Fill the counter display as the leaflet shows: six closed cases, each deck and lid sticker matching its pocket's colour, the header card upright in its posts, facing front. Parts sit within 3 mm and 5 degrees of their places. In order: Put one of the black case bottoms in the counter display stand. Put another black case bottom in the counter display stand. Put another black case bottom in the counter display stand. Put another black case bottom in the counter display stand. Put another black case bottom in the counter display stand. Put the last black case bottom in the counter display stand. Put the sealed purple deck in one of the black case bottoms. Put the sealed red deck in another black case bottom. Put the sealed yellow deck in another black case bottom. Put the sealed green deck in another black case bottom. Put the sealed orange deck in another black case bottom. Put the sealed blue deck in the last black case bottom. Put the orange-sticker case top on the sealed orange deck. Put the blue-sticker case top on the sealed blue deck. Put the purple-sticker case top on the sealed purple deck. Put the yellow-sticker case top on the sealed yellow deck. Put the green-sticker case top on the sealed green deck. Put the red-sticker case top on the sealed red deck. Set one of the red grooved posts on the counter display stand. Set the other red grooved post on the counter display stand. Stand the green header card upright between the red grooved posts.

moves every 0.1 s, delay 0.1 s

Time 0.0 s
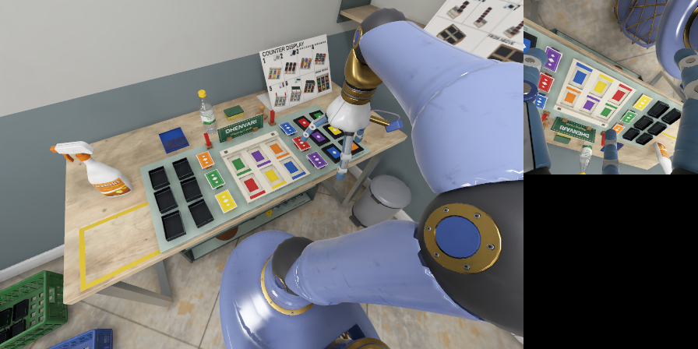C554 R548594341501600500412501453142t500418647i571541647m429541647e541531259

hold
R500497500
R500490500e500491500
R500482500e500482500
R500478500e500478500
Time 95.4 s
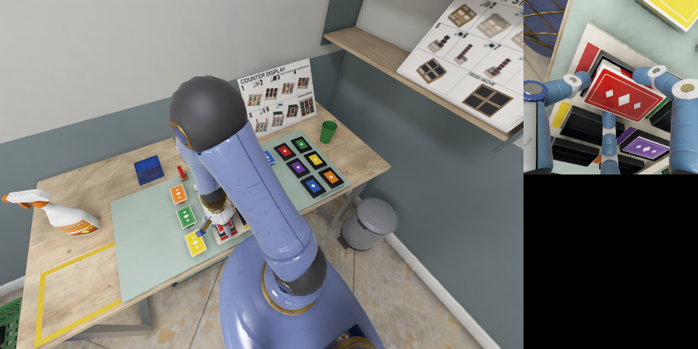C553 R466679328499600503453497588059t500464646i534517646m465518646e485540304

Rt500490501i506507501m495506500
Ri507507501m495504500
Ri504503500m498502500
Ri501500500m499500500
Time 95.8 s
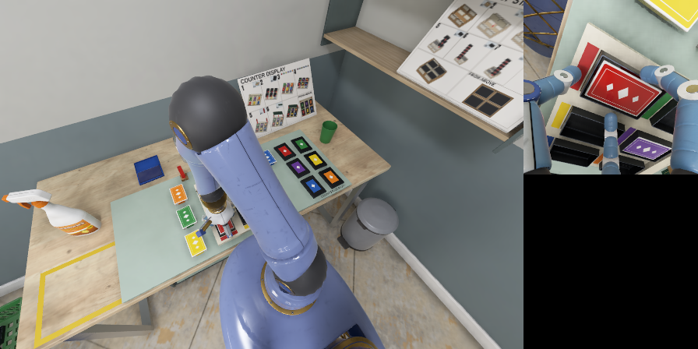C554 R466680328499600503453497588077t500454647i541523647m460523646e484541304

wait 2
R499494498
R496489496
R488492489
R479498482499499500500
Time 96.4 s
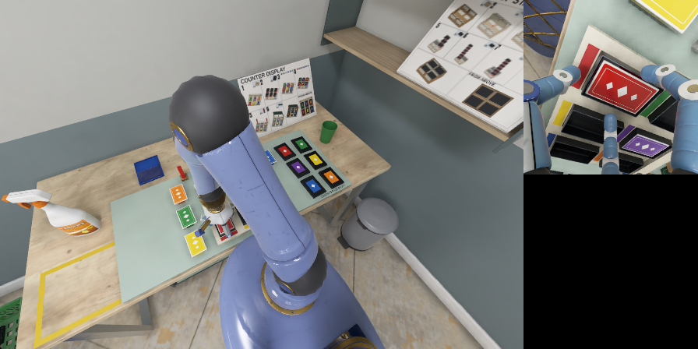C553 R464677326499600503453497588076t500454647i540523647m460523646e485539300

R469500474
R464500469499498499500
R465500469
R471501474499499500500
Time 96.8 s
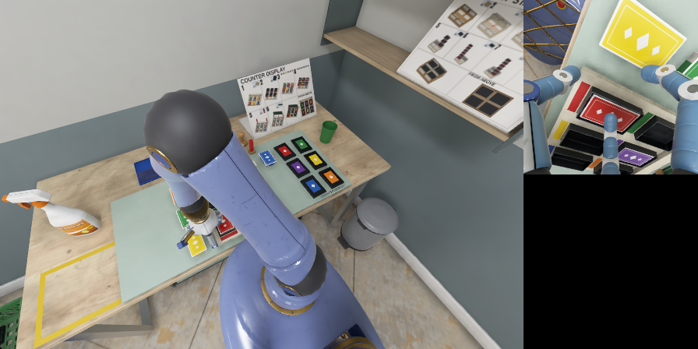C553 R451677314500600502451499587076t500454647i540523647m460523646e477541291

R481503483499499501500
R490506491
R496504496
R499501499
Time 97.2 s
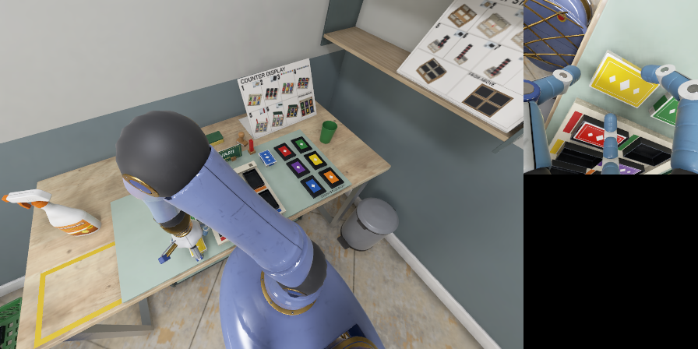C554 R443678307500600501450499586076t500454647i540523647m460523646e474542289

hold
hold
R499507500
R499514500500499500500
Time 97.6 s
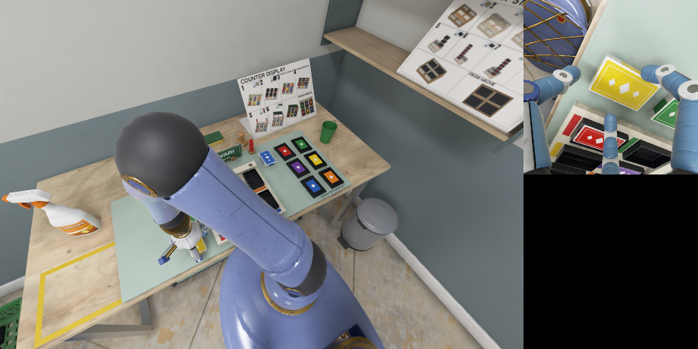C553 R443680307500600501450499586076t500454647i540523647m460523646e473543290

R500515500
R500512500
R500506500
hold
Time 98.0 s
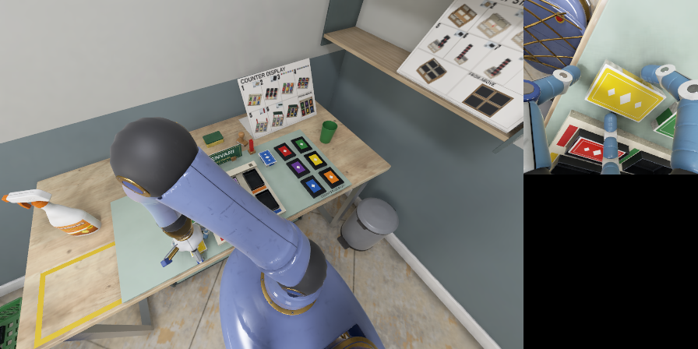C554 R443685307500600501449499586076t500454647i540523647m460523646e469547292

R501500500
Rt500503500i497499500m503499500
Rt500508500i493496500m507496500
Rt500512500i489494500m510494500
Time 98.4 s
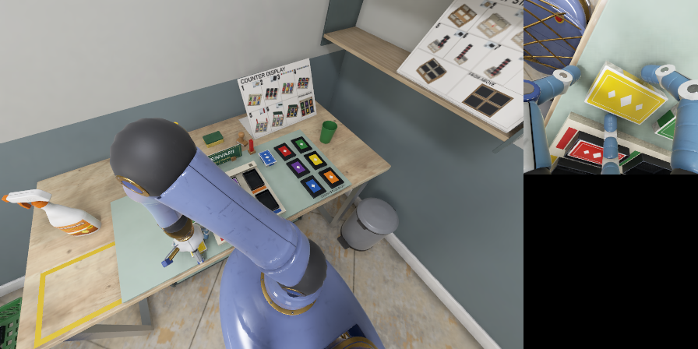C554 R443685307500600501449499586071t500457647i538522647m462522647e469547292

Rt500512500i489494500m510494500
Rt500500499i499499500m501499500
Rt500500499i495498498m505498498
Rt500501498i492497497m508497497
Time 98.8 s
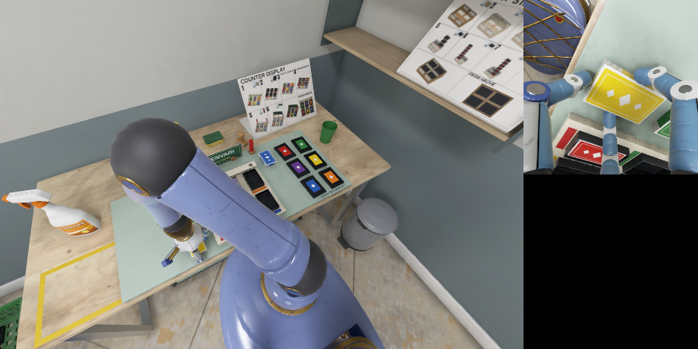C554 R443685307500600501449499586060t500465646i534519647m465519647e469547292

Rt500503499m508497498
Rt500505499i490496498m510496498
hold
hold
Rt500502500
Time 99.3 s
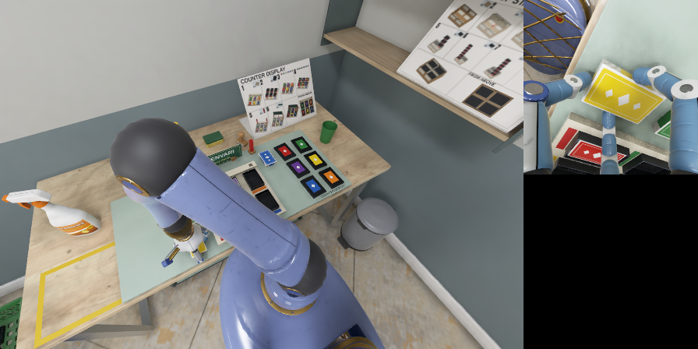C554 R443685307500600501449499586056t500468645i533516646m466517646e469547292

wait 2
R500498500
R500495500
R502487501
R504480503
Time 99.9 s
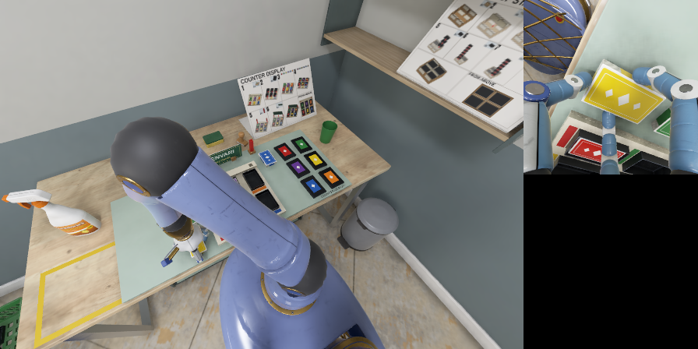C554 R444681308500600501449499586056t500468645i533516646m466517646e471545291

R508478506
R514482510
R523489516
R530495522500501500500
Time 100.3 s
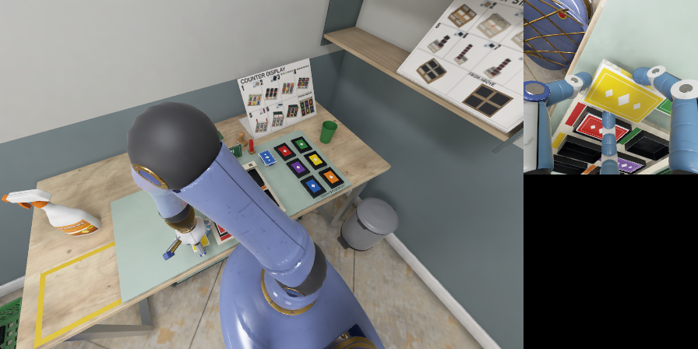C553 R451675313499600501449499586056t500468645i533516646m466517646e480539291

R535499525
R538500527500501499500i490498498
R539499527500501499500m510498499
R539499527
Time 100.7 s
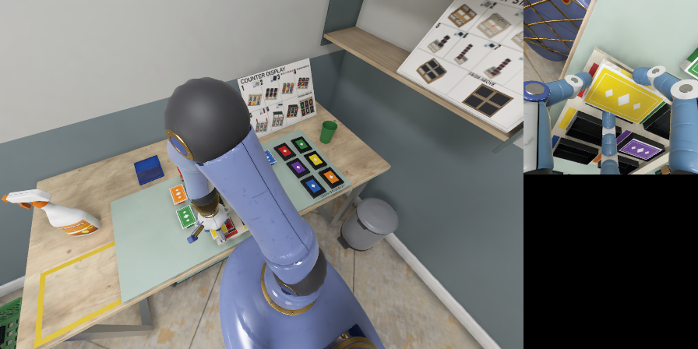C554 R466674324500600500450499587056t500468645i533517646m466517646e488537299

R539500528500501500500m511498498
R537500527
R533500523501501499500
R526500518501501499500
